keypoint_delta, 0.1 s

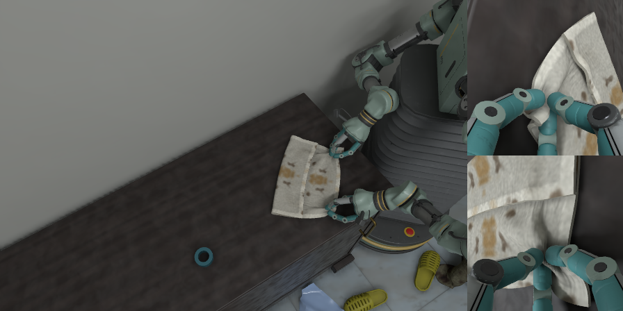R 272 1071 645, -60 71 -36, 61 70 37, 5, tips 0 -11 148, 11 3 147, -9 2 148. L 231 1072 431, -78 61 12, -60 -79 10, 6, tips 0 11 148, 12 -2 148, -10 -2 147. Camera 1908, -7 85 52, 100 9 0

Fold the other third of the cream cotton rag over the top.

R499492500504505502498498498t500502498i494500499m507499499 L500493500505505499498495500t500498498i491500499m502498499
